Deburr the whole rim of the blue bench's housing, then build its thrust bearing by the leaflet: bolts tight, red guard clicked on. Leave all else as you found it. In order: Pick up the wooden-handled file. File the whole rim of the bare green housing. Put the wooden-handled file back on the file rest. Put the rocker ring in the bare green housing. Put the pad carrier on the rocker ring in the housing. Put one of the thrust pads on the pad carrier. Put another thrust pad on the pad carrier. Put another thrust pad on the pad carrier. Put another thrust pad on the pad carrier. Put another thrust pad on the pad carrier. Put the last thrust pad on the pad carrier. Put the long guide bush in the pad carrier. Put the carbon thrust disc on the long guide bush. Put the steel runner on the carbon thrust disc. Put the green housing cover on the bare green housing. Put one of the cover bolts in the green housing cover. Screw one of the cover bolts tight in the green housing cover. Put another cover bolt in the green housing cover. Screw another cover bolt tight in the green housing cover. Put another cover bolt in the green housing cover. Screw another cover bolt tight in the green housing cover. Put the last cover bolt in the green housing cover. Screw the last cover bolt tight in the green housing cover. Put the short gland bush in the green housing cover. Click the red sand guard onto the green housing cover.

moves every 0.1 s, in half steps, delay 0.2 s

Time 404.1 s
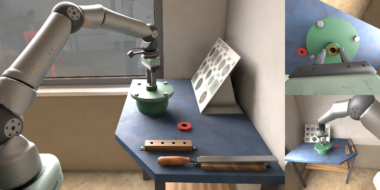C524 R505600511500600500464500593045e439516455

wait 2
R500478500
R503456495500500500507
R518454479
R532466460500498500510
R549486437500496500500e515484478
R557502421500496500509
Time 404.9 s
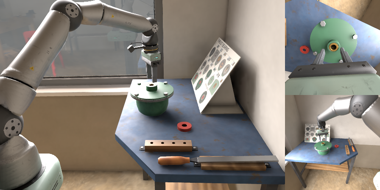C524 R508592508500600500464500593062e440512451

R563518417500496500500
R563530417500496500503
R560542422500496500500
R556552425500496500500
R550564433500496500500
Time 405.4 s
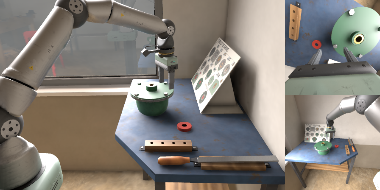C524 R524596486500600500460500592074e449511444

R544572442
R535580455498498499500
R523582468
R512566483
R506542492
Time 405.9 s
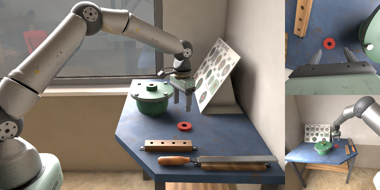C524 R536615470500600500457500590074e460519442

R501520498
hold
hold
hold
hold
